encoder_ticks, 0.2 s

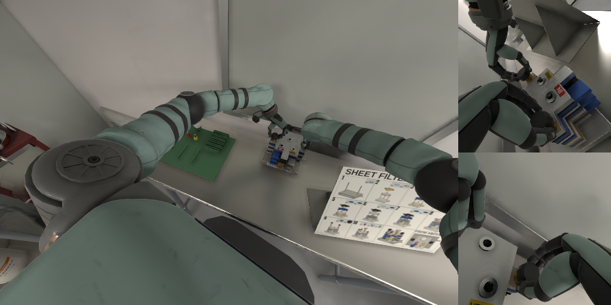R joints 85 16 -98 59 76 -70 109, 593 -11 158, 0 -1 -100, 98 -20 0, 29, tips 13 20 105, 19 61 106, 3 61 106. L joints 65 35 -65 55 123 -65 -38, 571 119 157, 0 0 -100, -26 96 0, 28, tips 17 -18 105, 18 -59 105, 3 -59 105. Torso joints 440. Base. Head 33 54. Camera 57 41 674, 50 32 -81, 54 -84 0
3015,2231,932,2724,2916,1254,3287,29,13,20,105,19,61,106,3,61,106,2783,2446,1311,2679,3449,1310,1617,28,17,-18,105,18,-59,105,3,-59,105,440,0,0,2048,2418,2657

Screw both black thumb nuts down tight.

3002,2292,939,2780,2867,1398,3083,31,13,18,105,19,63,106,3,63,106,2795,2506,1230,2812,3283,1481,1893,31,16,-17,105,18,-61,105,3,-62,105,440,0,0,2048,2417,2657
